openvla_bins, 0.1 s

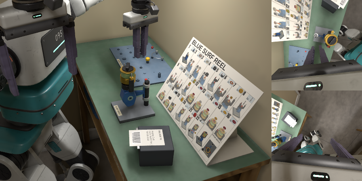R -204 -28 660, -1 82 57, -78 35 -52, 128. L 17 -144 1137, -1 83 56, -78 35 -53, 21. Base. Camera 757, 1 -83 -56

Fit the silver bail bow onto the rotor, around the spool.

128 128 128 128 128 128 255 133 123 145 127 118 122 121 128 128 128
